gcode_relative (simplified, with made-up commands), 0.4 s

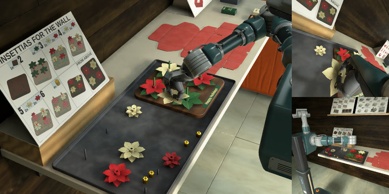R 488 -253 103, 0 -1 -100, 86 -52 0, 5, tips 19 32 107, 18 59 108, 7 45 63, -10 42 57, -22 42 51. Base. Camera 32 806 955, 38 -71 -60, -88 -47 -1

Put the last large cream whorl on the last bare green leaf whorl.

G91 G1 X-10.5 Y-76.3 Z2.7 A0.1 B0.0 C0.5 S0.0
M100 (thumb) -1.6 -0.5 0.1
M100 (ring) -0.9 0.7 -0.8
